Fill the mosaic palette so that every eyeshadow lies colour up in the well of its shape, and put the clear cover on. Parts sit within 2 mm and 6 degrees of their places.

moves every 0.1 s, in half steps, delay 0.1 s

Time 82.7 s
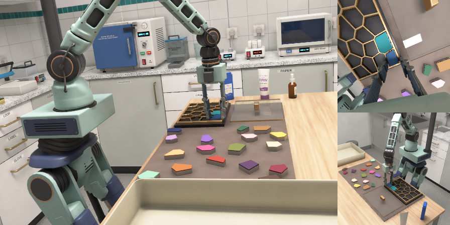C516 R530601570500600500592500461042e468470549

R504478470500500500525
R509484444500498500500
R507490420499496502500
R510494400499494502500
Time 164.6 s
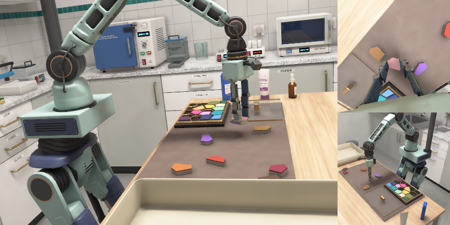C516 R546594537500600500444500417038e473475544

R474500580502414501500
R474500580500412500500
R474500580500412500500
R472500579500414500500
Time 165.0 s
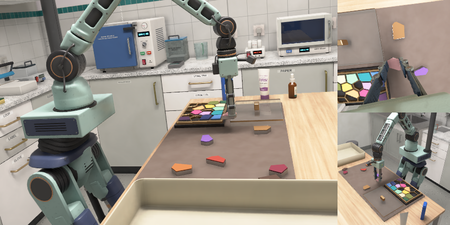C516 R541594555500600500508500400038e470472546

R473500578502414501500
R474500580501412503500
R476500581499412502500
R473500582500412500500
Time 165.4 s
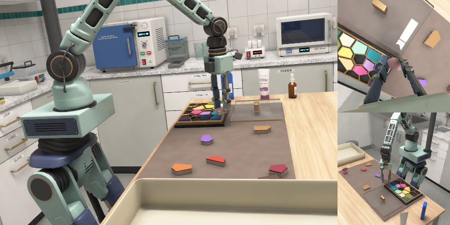C516 R535594572499600500567500425038e469471549

R471500581500412500500
R474502580500414500500
R475504579502416501500
R476508572502422501500
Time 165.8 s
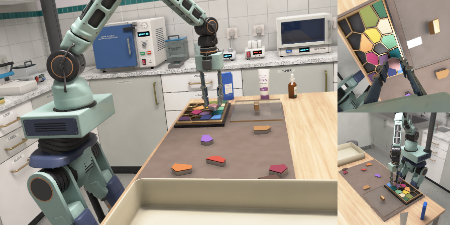C516 R529594590499600500598500481038e470472551

R480510563500432500500
R485510547500448500500
R489510533501464498500
R493506519503478499500
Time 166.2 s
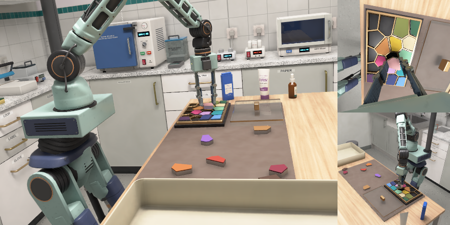C516 R526597600500600500598500522038e472474554

R495504511502490501500
R501502503500496500500
R500502500
hold
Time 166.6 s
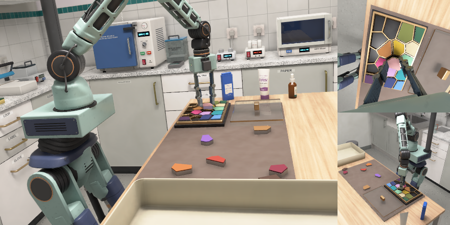C516 R525597602500600500596500527038e473475554

hold
R501508498
R501518498
R500520500
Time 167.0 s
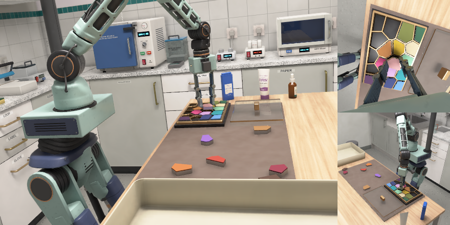C516 R525599601500600500596500527038e473475554

R500514500500502500500
R500508500
R500506500500500500510
R500502500500500500508
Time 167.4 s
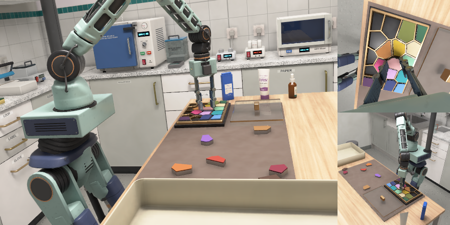C516 R525601601500600500596500527040e474476555

hold
hold
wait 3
R500490500
R499480497
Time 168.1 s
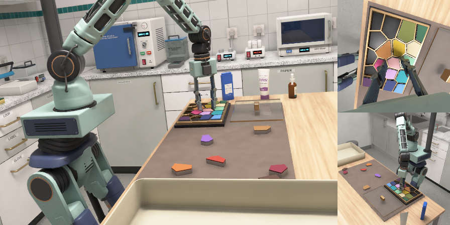C516 R525601601500600500596500526047e474476555

R501476487
R506480471500500500517
R513486445499502502500
R517492419499504502500
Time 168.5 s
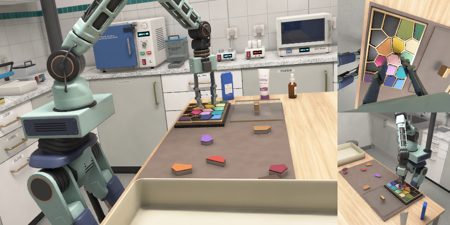C516 R526597597500600500596500526048e472474551

R522496399500504500500
R523498390500504500500
R525500384500504500500
R525500384498504499500
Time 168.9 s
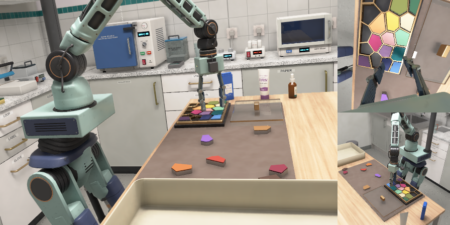C516 R531596575500600500597500523064e470472539

R525500384498504499500
R525500384498504499500
R525500384499504502500
R524500385499504502500
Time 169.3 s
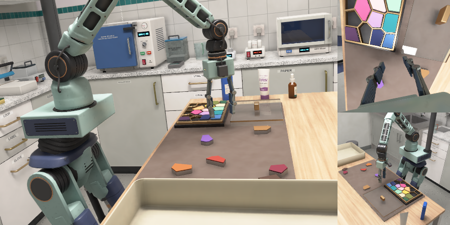C516 R536596550500600500598500520064e468474528

R525500384498506499500
R525502384
R524500385498504499500
R524500385500504500500
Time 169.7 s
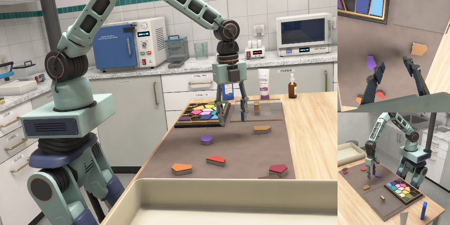C516 R541596525500600500599500517064e468478517

R525500386500506500500
R525500384
R525500384498504499500
R524500385498504499500
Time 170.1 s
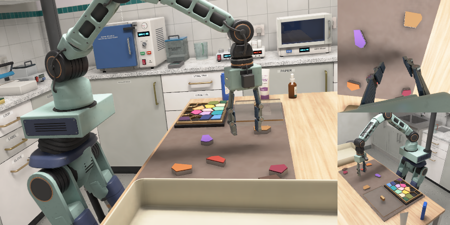C516 R547596500499600500599501514064e470486507

R524504385498504499500
R524506388498506499500
R522510399
R518512410498504499500
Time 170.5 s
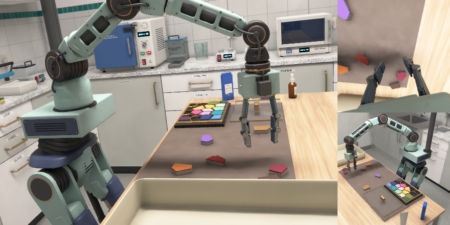C516 R552597475499600500599501510064e473500499

R514514431
R512512451
R508510472
R504506486
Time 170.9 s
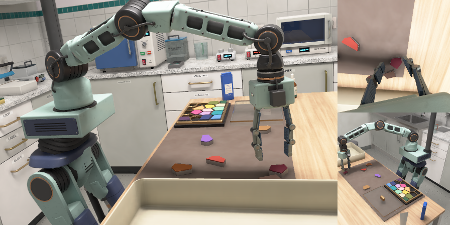C516 R555599462500600500600500509064e477510496

R503502495
hold
hold
hold
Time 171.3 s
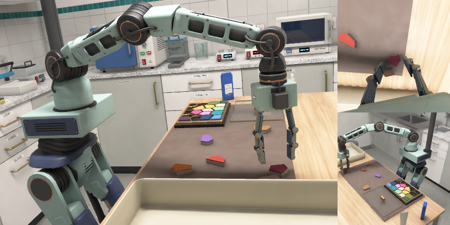C516 R555600461500600500600500509064e477511496

R502512501500502500500
R503526502
R503530502
R502522501
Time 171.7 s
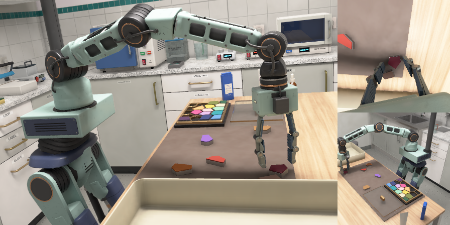C516 R556604461500600500600500508064e478513496

R500514500
R500510500500500500481
hold
R500498500
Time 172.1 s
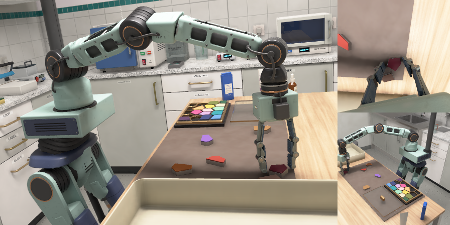C516 R556607461500600500600500508051e478515496

hold
hold
hold
R498480499500500500497
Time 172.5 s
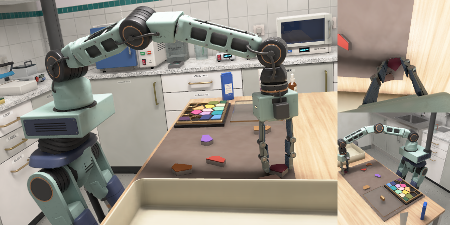C516 R556606461500600500600500508047e478514496

R499462502
R494452513500504500500
R488458530500508500500
R479466557500512500500
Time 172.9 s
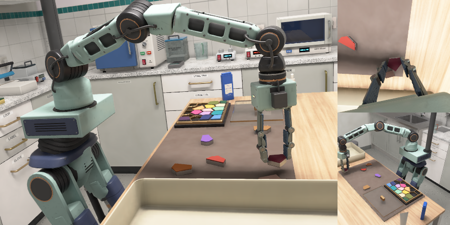C516 R554598464500600500600500505047e476506497

R468478582500518500500
R461488601500522500500
R457494612502524501500
R454498620502526501500
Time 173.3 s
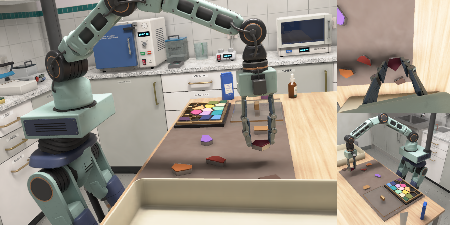C516 R547594484500600499599500490047e469487504

R453500619502528501500
R452500621502526501500
R453500622502526501500
R453500619502526501500
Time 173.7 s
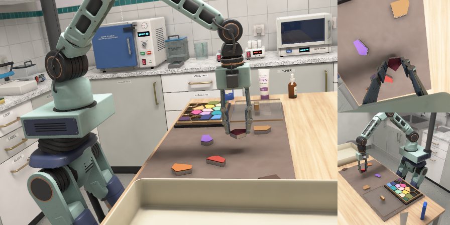C516 R536594510501600499595499470047e464474517

R454500617502526501500
R454500617502526501500
R453500622502528501500
R455500618502526501500
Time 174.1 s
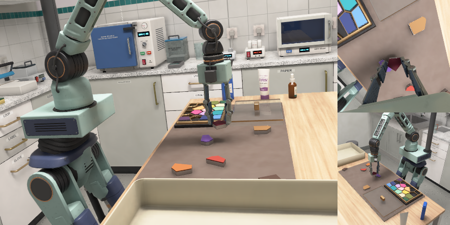C516 R526594536501600499587499452047e460466531

R455500618502526501500
R455500618502526501500
R453500619503526502500
R454500620502528501500
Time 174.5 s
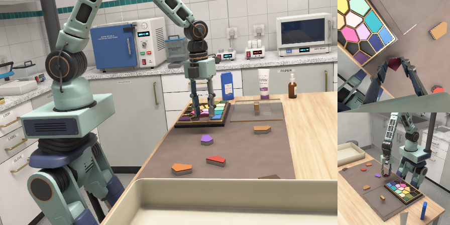C516 R516594561500600499576499436047e457462544

R455504615502528501500
R459508609502524501500
R465510591502520501500
R474510569502516501500
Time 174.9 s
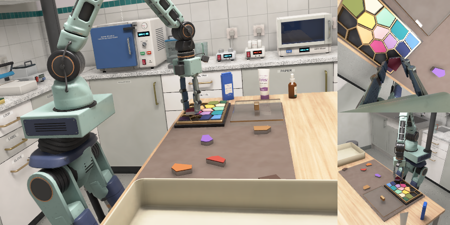C516 R507596584500600499563499423047e455461555

R480510548502510501500
R489506529502506501500
R495504516
R500502504
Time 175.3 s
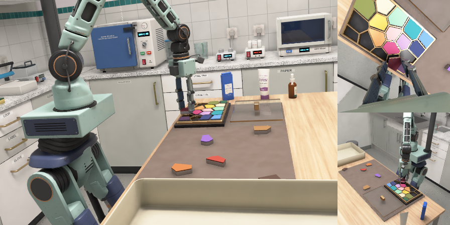C516 R504597592499600499559500419047e456462559

hold
hold
R500510500
R499520502
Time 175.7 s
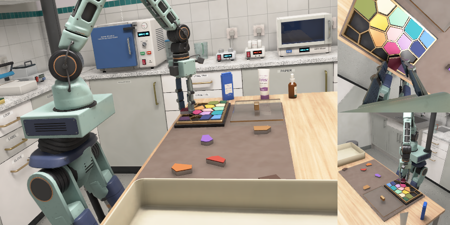C516 R504598592499600500559500419047e456462559

R500522500
R500518500
R500512500
R498508499500500500508
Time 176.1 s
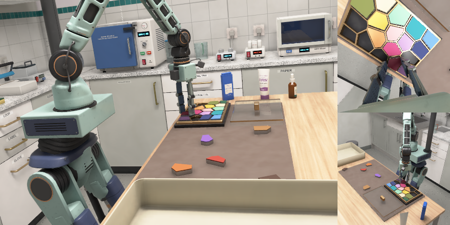C516 R504602592499600500559500419047e459464560

hold
hold
R502498501
hold
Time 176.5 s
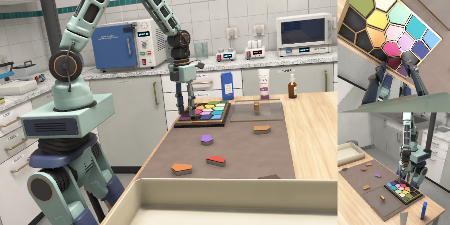C516 R504602592499600500559500419055e459464560

hold
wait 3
R500488500
R499478497
R504474486501506498500
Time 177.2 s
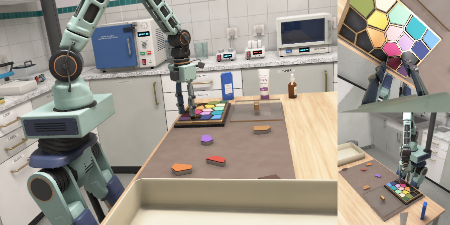C516 R504601592499600500559500419055e458463560

R510478469500512500506
R517484442500520500500
R524490419500528500500
R530494398500536500500
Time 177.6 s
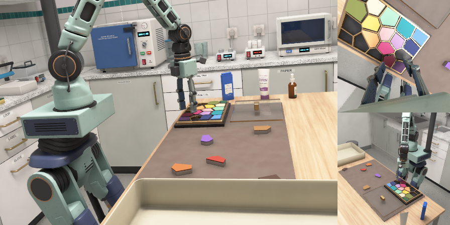C516 R507596583500600500550500413061e455461555

R533498386500540500500
R535500383500540500500
R537500379498542499500
R536500381498542499500
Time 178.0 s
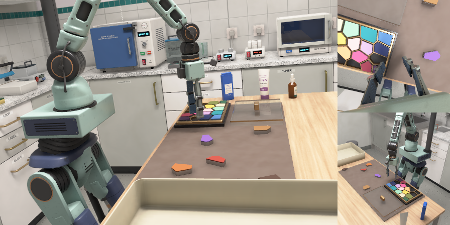C516 R514596559500600501522501402061e456461546

R535500383497542501500
R534500380499542502500
R534500384500540500500
R535500383498540499500e518520455
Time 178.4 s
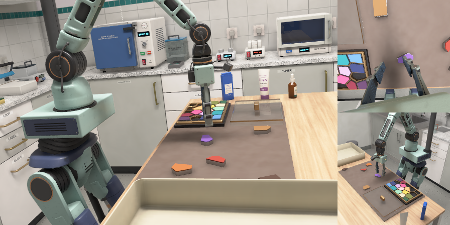C516 R522596533499600500490500400061e460465537

R534500380498542499500
R537500379498542499500
R536500381498542499500
R534500384498542499500
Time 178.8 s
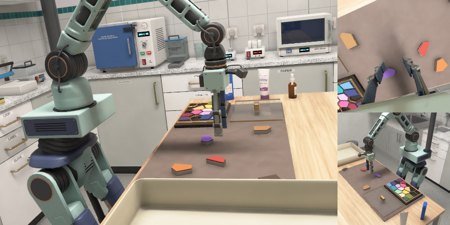C516 R530596507499600500460500408061e466471527

R534500380498542499500
R535500383498542499500
R536500381498542499500
R534504384499540497500
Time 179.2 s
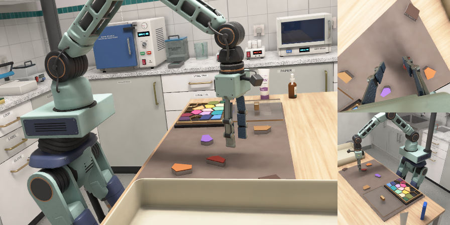C516 R537596481499600500433499426061e472483517

R534506384498540499500
R532508395498536499500
R528512409498532499500
R521514431498524496500
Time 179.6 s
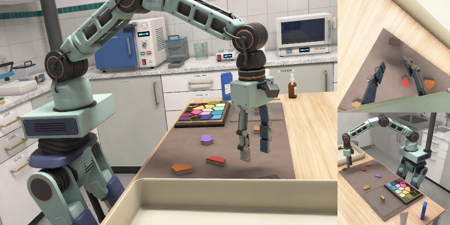C516 R544598458499600500415499448061e478500506

R516512451497516498500
R511508471498510499500
R508506484498506499500
hold
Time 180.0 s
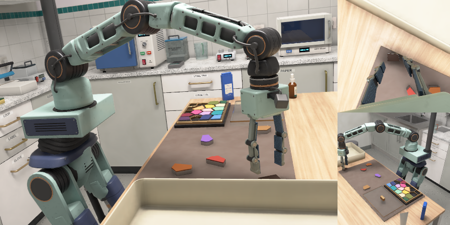C516 R547600449499600500409499458061e480509501

hold
hold
R500500500
R500502500
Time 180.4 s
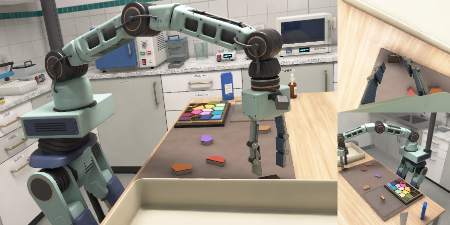C516 R547600448500600499409499458061e480509501

R500512500
R503524499500502500500
R502528501
R502522501
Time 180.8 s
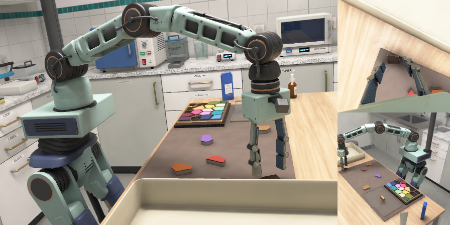C516 R547604448500600499409499459061e481511501

R500514500
R500510500500500500481
hold
R500498500
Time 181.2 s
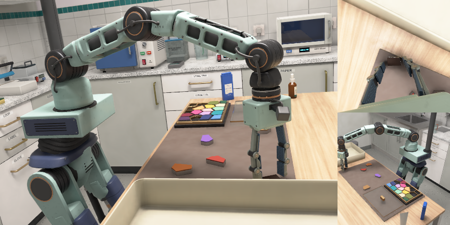C516 R547606448499600499409499459056e481512501

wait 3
R500500500500500500497
hold
hold
R500480500
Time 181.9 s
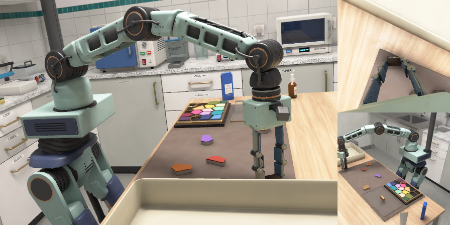C516 R547606448499600499409499459045e481512501

R499462502
R496454514500498500500
R494458532500494500500
R490468558500488500500
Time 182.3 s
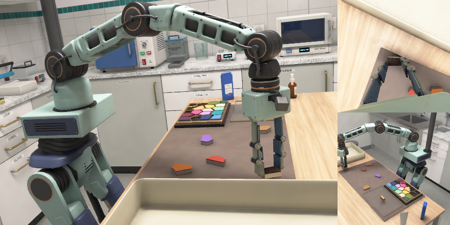C516 R547599450500600499409499458045e479504504

R485478582502484501500
R481488603502482501500
R479494614500480500500
R478498620500478500500
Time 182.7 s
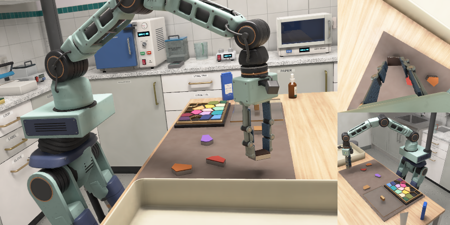C516 R544595469500600499415500448045e475487516

R477498622502478501500
R476500619502480501500
R476500619502480501500
R479500618501478503500
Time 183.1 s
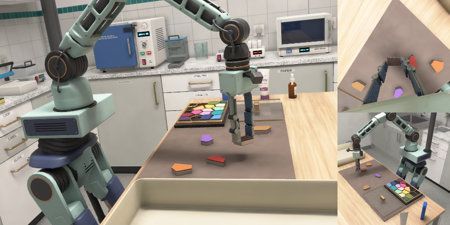C516 R538594495501600499424500435045e470475528

R479500621501478503500
R478500620502478501500
R476500619502478501500
R477500617502478501500
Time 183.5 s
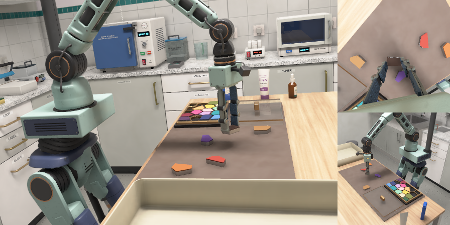C516 R533594521500600499436500423045e466469539

R479500618502480501500
R478500620502480501500
R478500620500478500500
R478500620502478501500
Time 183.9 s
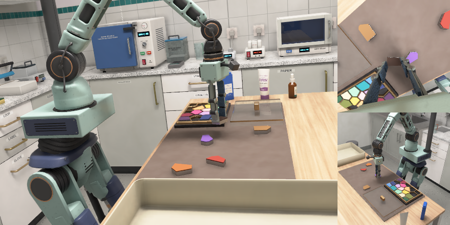C516 R529594546500600500449500414045e462465549

R478500620502478501500
R477500617502478501500
R477498622502478501500
R479498618502480501500
